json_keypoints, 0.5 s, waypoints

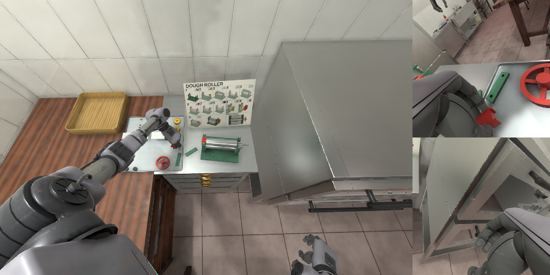R 390 -289 218, 0 0 -100, 100 0 0, 31, tips 15 24 124, 23 70 125, 5 71 126, -13 70 122, -33 71 109. L 367 463 49, 0 0 -100, -10 100 0, 18, tips 14 -30 124, 22 -63 126, 5 -63 125, -12 -41 57, -27 -39 52. Base. Head 43 63. Camera 206 43 939, 33 31 -89, 68 -73 0
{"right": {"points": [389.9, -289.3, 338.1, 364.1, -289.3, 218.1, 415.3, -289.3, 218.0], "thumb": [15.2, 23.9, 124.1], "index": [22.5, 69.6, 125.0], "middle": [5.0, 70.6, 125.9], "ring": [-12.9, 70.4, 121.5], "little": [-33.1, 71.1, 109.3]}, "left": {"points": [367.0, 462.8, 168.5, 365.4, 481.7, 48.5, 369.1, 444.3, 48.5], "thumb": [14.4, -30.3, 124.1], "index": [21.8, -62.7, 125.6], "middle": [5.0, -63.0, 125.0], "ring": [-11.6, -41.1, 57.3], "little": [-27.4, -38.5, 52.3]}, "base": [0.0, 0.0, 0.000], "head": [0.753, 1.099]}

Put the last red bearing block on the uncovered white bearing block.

{"right": {"points": [389.8, -289.4, 338.1, 364.0, -289.5, 218.1, 415.5, -289.5, 218.1], "thumb": [15.1, 23.8, 124.1], "index": [22.6, 69.6, 125.0], "ring": [-13.1, 70.3, 121.6], "little": [-32.9, 71.9, 109.3]}, "left": {"points": [426.6, 391.5, 253.2, 423.9, 402.6, 133.2, 429.2, 380.3, 133.2], "thumb": [17.8, -57.9, 113.5], "index": [20.8, -47.2, 120.0], "middle": [5.0, -50.6, 119.9], "ring": [-11.7, -42.8, 56.1], "little": [-27.5, -40.1, 50.8]}}
